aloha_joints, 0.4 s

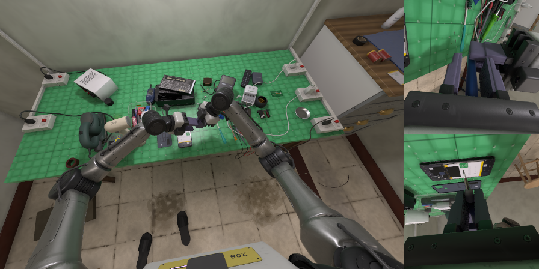R joints 39 15 -35 95 66 -97 130, 514 -40 111, -10 55 -83, -99 -16 1, 12. L joints 48 30 -62 103 78 -49 63, 508 -8 126, 14 -81 -57, 10 -56 82, 30. Torso joints 261. Camera 218 -9 667, 40 -6 -92, -15 -99 0
[0.836, 0.529, -1.078, 1.791, 1.359, -0.854, 1.108, 0.32, 0.674, 0.270, -0.614, 1.654, 1.150, -1.693, 2.267, 0.13, 0.261]

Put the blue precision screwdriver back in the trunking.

[0.842, 0.597, -1.047, 1.850, 1.406, -0.879, 1.105, 0.32, 0.675, 0.269, -0.615, 1.654, 1.150, -1.692, 2.267, 0.11, 0.261]
